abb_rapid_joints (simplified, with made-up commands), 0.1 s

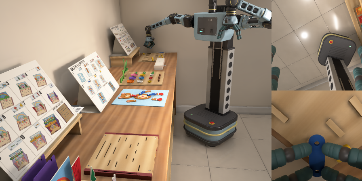R joints 77 113 -103 62 -73 71 127, 138 -751 847, 0 0 -100, 100 -2 0, 10, tips 19 -13 109, 19 14 109, -19 13 109, -19 -13 110. L joints 116 86 -86 121 -72 114 -37, 342 354 1086, 0 0 -100, 24 -97 0, 112, tips 19 66 131, 19 -66 131, -19 -66 131, -19 66 131. Torso joints 660. Base. Camera 1729 1225 1343, -53 -77 -37, -81 59 -7
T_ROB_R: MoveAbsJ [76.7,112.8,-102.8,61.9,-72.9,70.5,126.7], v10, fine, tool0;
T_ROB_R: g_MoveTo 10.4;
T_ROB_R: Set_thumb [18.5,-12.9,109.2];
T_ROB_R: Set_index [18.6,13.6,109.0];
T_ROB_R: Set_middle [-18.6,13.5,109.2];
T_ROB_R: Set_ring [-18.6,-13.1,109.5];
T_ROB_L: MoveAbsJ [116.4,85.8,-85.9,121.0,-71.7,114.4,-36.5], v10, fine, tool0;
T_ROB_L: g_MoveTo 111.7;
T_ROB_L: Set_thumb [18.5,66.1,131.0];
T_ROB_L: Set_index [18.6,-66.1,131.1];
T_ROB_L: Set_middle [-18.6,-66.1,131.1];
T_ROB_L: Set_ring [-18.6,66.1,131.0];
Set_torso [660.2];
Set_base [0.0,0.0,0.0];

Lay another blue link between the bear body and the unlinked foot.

T_ROB_R: MoveAbsJ [73.6,118.5,-96.3,82.0,-78.9,70.7,128.3], v1000, fine, tool0;
T_ROB_R: g_MoveTo 0.0;
T_ROB_R: Set_thumb [18.5,-10.8,107.9];
T_ROB_R: Set_index [18.6,8.6,106.0];
T_ROB_R: Set_middle [-18.6,9.4,107.2];
T_ROB_R: Set_ring [-18.6,-9.1,107.5];
T_ROB_L: MoveAbsJ [116.4,85.8,-85.9,121.0,-71.6,114.4,-36.5], v10, fine, tool0;
Set_base [-0.1,-0.2,0.0];
